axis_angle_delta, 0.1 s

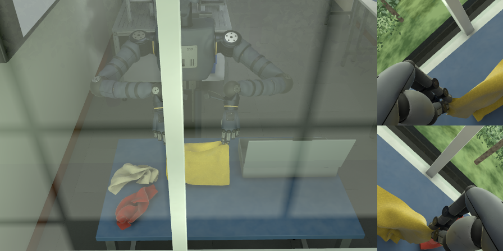R 572 -56 239, 0 0 -100, 99 16 0, 0, tips 14 41 124, 23 48 125, 6 45 123, -10 43 56, -22 42 51. L 556 193 240, 0 0 -100, -100 5 0, 0, tips 16 -45 123, 25 -52 126, 5 -43 122, -10 -43 56, -22 -42 51. Base. Camera 1815 107 1272, -80 -4 -60, -4 100 -2

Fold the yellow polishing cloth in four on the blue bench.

right position: -1.5 -0.1 -0.5; rotation: -0.11 0.05 -0.99 0.4; thumb: 0.5 2.8 -1.3; index: -0.4 -1.4 -0.6; middle: -0.1 -0.9 -0.6; ring: 0.0 0.0 0.0; little: 0.0 0.0 0.0
left position: -1.4 0.0 -0.4; rotation: 0.10 0.16 0.98 0.5; thumb: 0.3 -2.5 -1.3; index: -0.6 1.7 -0.7; middle: -0.1 0.8 -0.5; ring: 0.0 0.0 0.0; little: 0.0 0.0 0.1
base: 0.0 0.0 0.0
